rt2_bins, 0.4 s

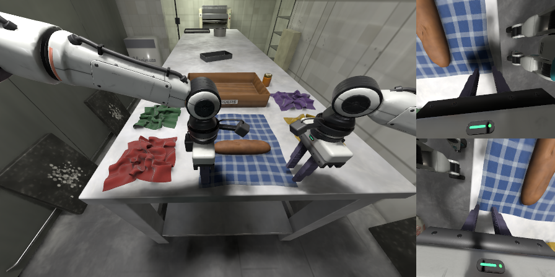R 390 -274 43, 0 0 -100, 100 2 0, 37. L 386 9 42, 0 0 -100, -100 -1 0, 39. Base. Head 0 45. Camera 152 0 429, 71 0 -71, 0 -100 0

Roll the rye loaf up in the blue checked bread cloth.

0 122 131 113 128 129 126 187 123 129 114 128 128 128 196 128 128 128 128 128
